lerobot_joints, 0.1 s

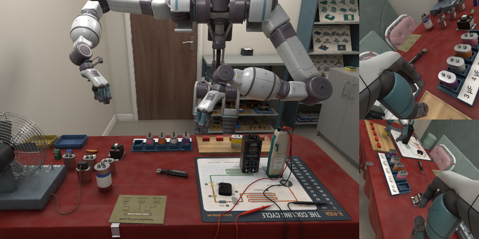R joints 59 103 -84 114 128 -34 -74, 374 -527 195, 1 0 -100, 57 82 0, 10, tips 24 37 133, 26 80 136, 8 54 93. L joints 34 36 -70 134 5 -84 58, 386 -25 113, -1 -2 -100, -93 36 0, 34, tips 21 -31 153, 33 -85 155, 10 -85 154. Torso joints 554. Base. Camera 1438 65 600, -90 -18 -39, -19 98 -1
{"right_j1.pos": 59.5, "right_j2.pos": 103.1, "right_j3.pos": -83.9, "right_j4.pos": 114.4, "right_j5.pos": 127.9, "right_j6.pos": -34.2, "right_j7.pos": -74.5, "right_grip.pos": 8, "right_thumb_x.pos": 24.3, "right_thumb_y.pos": 36.9, "right_thumb_z.pos": 133.5, "right_index_x.pos": 26.1, "right_index_y.pos": 80.0, "right_index_z.pos": 135.9, "right_middle_x.pos": 8.4, "right_middle_y.pos": 53.9, "right_middle_z.pos": 93.1, "left_j1.pos": 34.3, "left_j2.pos": 36.0, "left_j3.pos": -69.6, "left_j4.pos": 133.9, "left_j5.pos": 5.4, "left_j6.pos": -83.6, "left_j7.pos": 57.5, "left_grip.pos": 29, "left_thumb_x.pos": 21.4, "left_thumb_y.pos": -30.6, "left_thumb_z.pos": 153.0, "left_index_x.pos": 33.3, "left_index_y.pos": -85.1, "left_index_z.pos": 154.7, "left_middle_x.pos": 9.5, "left_middle_y.pos": -85.4, "left_middle_z.pos": 154.2, "t1.pos": 554.5, "forward.pos": 0.0, "left.pos": 0.0, "turn_left.pos": 0.0}

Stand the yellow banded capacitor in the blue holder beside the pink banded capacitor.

{"right_j1.pos": 59.5, "right_j2.pos": 103.1, "right_j3.pos": -83.8, "right_j4.pos": 114.5, "right_j5.pos": 127.8, "right_j6.pos": -34.3, "right_j7.pos": -74.3, "right_grip.pos": 8, "right_thumb_x.pos": 24.3, "right_thumb_y.pos": 37.0, "right_thumb_z.pos": 133.5, "right_index_x.pos": 26.2, "right_index_y.pos": 79.5, "right_index_z.pos": 135.8, "right_middle_x.pos": 8.4, "right_middle_y.pos": 54.0, "right_middle_z.pos": 92.4, "left_j1.pos": 28.8, "left_j2.pos": 40.8, "left_j3.pos": -66.6, "left_j4.pos": 138.0, "left_j5.pos": -0.9, "left_j6.pos": -90.2, "left_j7.pos": 67.3, "left_grip.pos": 29, "left_thumb_x.pos": 21.3, "left_thumb_y.pos": -30.7, "left_thumb_z.pos": 153.0, "left_index_x.pos": 33.3, "left_index_y.pos": -85.1, "left_index_z.pos": 154.8, "left_middle_x.pos": 9.5, "left_middle_y.pos": -84.9, "left_middle_z.pos": 154.7, "t1.pos": 554.2, "forward.pos": 0.1, "left.pos": 0.1, "turn_left.pos": 0.0}
